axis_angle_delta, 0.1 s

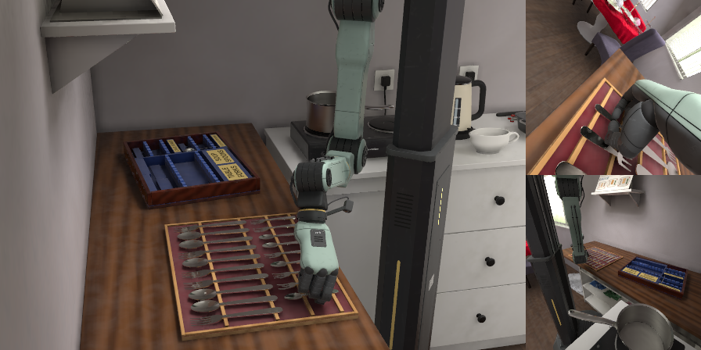R -27 462 10, 17 7 -98, -64 76 -6, 0, tips 22 44 128, 24 69 130, 8 52 82, -13 49 73. Base. Camera -508 1581 813, 44 -81 -39, -88 -48 0

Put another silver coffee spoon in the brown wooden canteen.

position: 0.0 0.0 0.1; thumb: 0.0 0.3 -0.1; index: 0.1 -0.3 -0.1; middle: 0.0 0.0 -0.3; ring: 0.0 0.1 -0.2
base: 0.0 0.0 0.0
